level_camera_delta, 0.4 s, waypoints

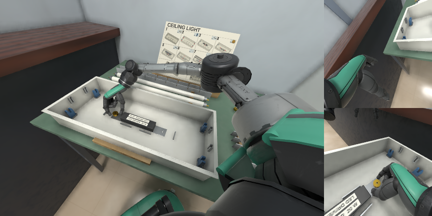R -182 400 338, 8 90 -42, -98 0 -20, 20, tips 16 23 124, 15 72 125, 6 43 72, -10 42 63, -22 40 57. L -443 285 93, 0 100 0, 52 0 -85, 96, tips 15 12 123, 21 -106 124, 4 -106 125, -13 -107 122, -28 -104 102. Base. Head -32 37. Camera 426, 7 72 69, 100 -10 0

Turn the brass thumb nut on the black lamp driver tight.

R498473512500500500501t500500500i500500500m500500502r500499503l501499503 L500500500 B500500500 E501500
